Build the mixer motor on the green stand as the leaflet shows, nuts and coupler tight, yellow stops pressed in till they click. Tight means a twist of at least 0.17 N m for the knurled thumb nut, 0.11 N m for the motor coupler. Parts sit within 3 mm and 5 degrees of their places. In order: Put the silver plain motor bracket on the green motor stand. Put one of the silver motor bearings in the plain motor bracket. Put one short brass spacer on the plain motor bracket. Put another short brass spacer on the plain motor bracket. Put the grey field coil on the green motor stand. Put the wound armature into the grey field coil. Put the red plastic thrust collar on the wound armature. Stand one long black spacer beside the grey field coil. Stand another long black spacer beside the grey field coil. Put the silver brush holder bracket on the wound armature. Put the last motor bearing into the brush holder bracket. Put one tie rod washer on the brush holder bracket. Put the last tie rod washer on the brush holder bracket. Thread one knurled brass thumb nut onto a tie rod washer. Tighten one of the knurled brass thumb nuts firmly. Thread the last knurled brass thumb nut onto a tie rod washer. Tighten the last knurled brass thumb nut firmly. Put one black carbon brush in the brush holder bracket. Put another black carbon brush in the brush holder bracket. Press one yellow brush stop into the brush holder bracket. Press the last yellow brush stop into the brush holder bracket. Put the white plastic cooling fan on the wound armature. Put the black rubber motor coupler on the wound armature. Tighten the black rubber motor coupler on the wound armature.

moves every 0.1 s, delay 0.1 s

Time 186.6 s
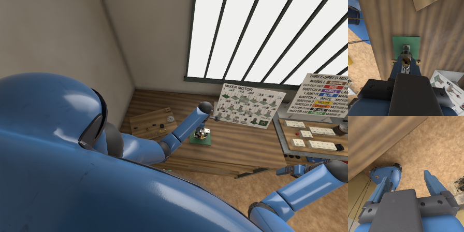C558 R649681272500600500587500451094e582645234 L541694348500600500527500596024e484645293 E530558

L500503500500523500500
L500501500500543500500
L500500500500552500500
L500500500500554500500
L500500500500555500500
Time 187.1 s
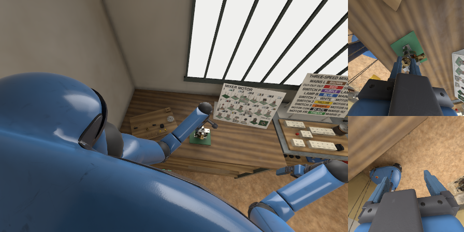C558 R649681272500600500587500451094e582645234 L541695348500600500580500560024e483645293 E530558

L500500500500555500500
L500500500500555500500
L500500500500555500500
L500500500500554500500
L500500500500554500500
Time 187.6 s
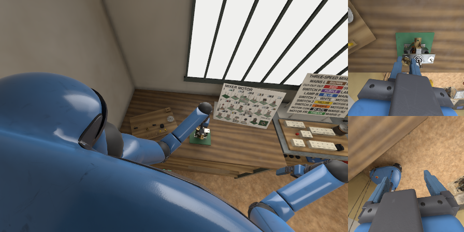C558 R649681272500600500587500451094e582645234 L541695348500600500592500461024e484645293 E530558

L500500500500555500500
L500500500500555500500
L500500500500555500500
L500500500500555500500
L500500500500555500500
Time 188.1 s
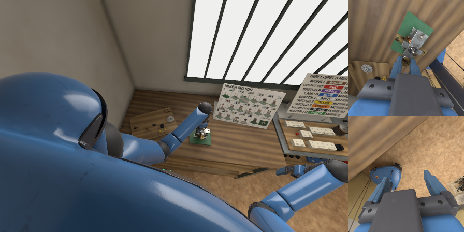C558 R649681272500600500587500451094e582645234 L541695348500600500513500401024e483645293 E530558

L500500500500555500500
L500500500500555500500
L500500500500555500500
L500500500500555500500
L500500500500554500500
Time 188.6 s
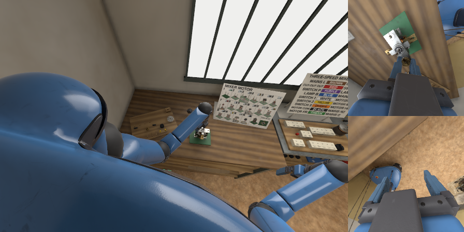C558 R649681272500600500587500451094e582645234 L541695348500600500421500439024e483645293 E530558

L500500500500554500500
L500500500500555500500
L500500500500555500500
L500500500500551500500
L500500500500531500500
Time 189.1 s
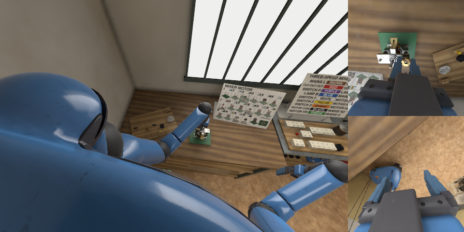C558 R649681272500600500587500451094e582645234 L541695348500600500407500537024e484645293 E530558

L500500500500511500500
hold
hold
L500500500500500500514
L500500500500500500505
hold
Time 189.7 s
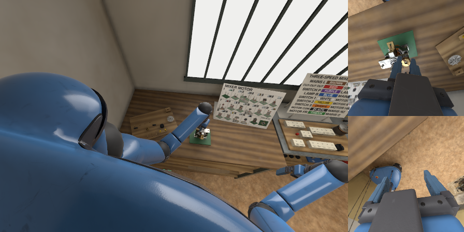C558 R649681272500600500587500451094e582645234 L541695348500600500415500553024e484645293 E530558

hold
L500499500500497500500
L500499500500486500500
L500500500500473500500
L500500500500459500500
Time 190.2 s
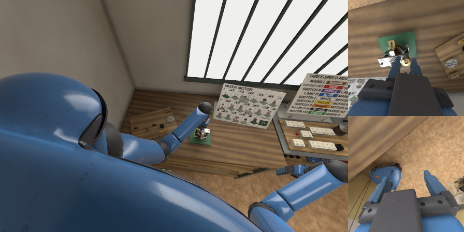C558 R649681272500600500587500451094e582645234 L541695348500600500408500540029e484645293 E530558

L500499500500450500500
L500499500500446500500
L500500500500445500500
L499500500500445500500
L499500499500446500500
